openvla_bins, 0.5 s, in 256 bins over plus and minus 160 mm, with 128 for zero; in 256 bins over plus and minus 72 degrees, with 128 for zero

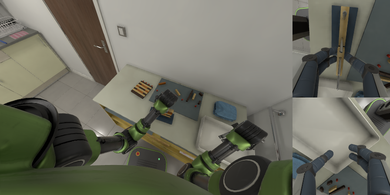R 499 244 609, 0 54 84, -93 30 -19, 35, tips 0 -27 146, 12 25 147, -12 25 147. L 145 80 722, 2 58 81, 36 -76 54, 12, tips 0 13 145, 12 -16 146, -12 -15 147. Base. Camera 801, 0 -54 -84

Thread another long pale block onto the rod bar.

128 128 128 128 128 128 71 128 128 128 128 128 128 128 128 128 128 133 135 128 128 127 28 128 133 129 128 125 129 128 125 129 128 128 128
